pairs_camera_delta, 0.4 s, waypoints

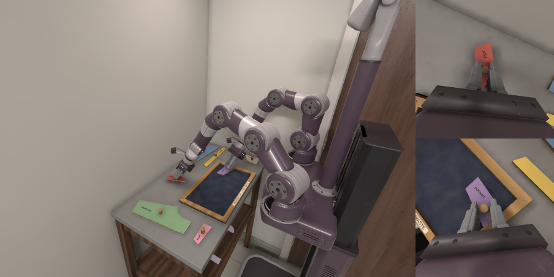R 118 159 1175, -52 85 11, -46 -39 80, 27. L -162 193 1078, -52 68 52, 31 -41 86, 16. Base. Camera 691, 3 -90 -44

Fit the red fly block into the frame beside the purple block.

R: position x=+1 y=-14 z=-6 rotation rx=+0.1 ry=+0.0 rz=+0.0 | L: position x=+28 y=-33 z=-11 rotation rx=-0.3 ry=+9.8 rz=+4.9 grip=-16 | base forward=+0 left=+0 turn_left=+0.0
